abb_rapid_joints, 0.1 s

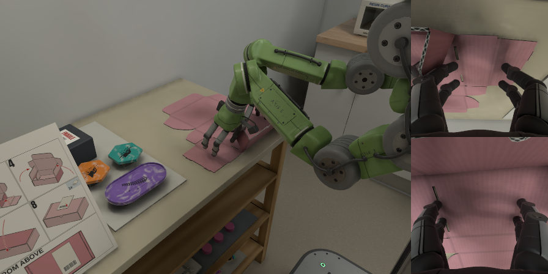R joints -21 -6 69 37 42 -123 -26, 509 -34 15, 1 0 -100, 2 100 0, 126, tips 19 -74 146, 18 74 146, -18 74 147, -18 -74 146. L joints -8 -24 54 85 37 -119 -40, 494 156 36, 31 1 -95, -4 100 0, 76, tips 18 46 147, 18 -46 147, -18 -46 146, -18 46 147. Torso joints 696. Base. Camera -2 785 603, 54 -62 -57, -75 -67 1
T_ROB_R: MoveAbsJ [-20.8,-5.6,68.5,36.6,42.3,-122.7,-25.6], vmax, fine, tool0;
T_ROB_R: g_MoveTo 126.1;
T_ROB_R: Set_thumb [18.5,-74.2,146.5];
T_ROB_R: Set_index [18.4,74.1,146.5];
T_ROB_R: Set_middle [-18.4,73.9,147.2];
T_ROB_R: Set_ring [-18.4,-74.2,146.5];
T_ROB_L: MoveAbsJ [-7.9,-23.8,53.7,84.7,37.2,-119.4,-40.4], vmax, fine, tool0;
T_ROB_L: g_MoveTo 75.7;
T_ROB_L: Set_thumb [18.4,45.9,146.8];
T_ROB_L: Set_index [18.4,-45.8,146.7];
T_ROB_L: Set_middle [-18.4,-46.0,146.2];
T_ROB_L: Set_ring [-18.4,45.9,146.6];
Set_torso [695.7];
Set_base [0.0,0.0,0.0];

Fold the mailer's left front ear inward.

T_ROB_R: MoveAbsJ [-20.5,-5.7,66.8,36.8,41.7,-120.9,-27.1], vmax, fine, tool0;
T_ROB_R: g_MoveTo 117.6;
T_ROB_R: Set_thumb [18.4,-70.2,147.7];
T_ROB_R: Set_index [18.4,66.4,149.3];
T_ROB_R: Set_middle [-18.4,72.7,147.7];
T_ROB_R: Set_ring [-18.4,-71.5,147.6];
T_ROB_L: MoveAbsJ [-8.0,-21.5,54.2,81.8,38.4,-120.4,-39.6], vmax, fine, tool0;
T_ROB_L: g_MoveTo 63.7;
T_ROB_L: Set_thumb [18.4,38.9,140.3];
T_ROB_L: Set_index [18.4,-37.8,138.2];
T_ROB_L: Set_middle [-18.4,-37.0,137.7];
T_ROB_L: Set_ring [-18.4,37.4,138.1];
Set_torso [694.8];
Set_base [0.1,-0.2,0.0];
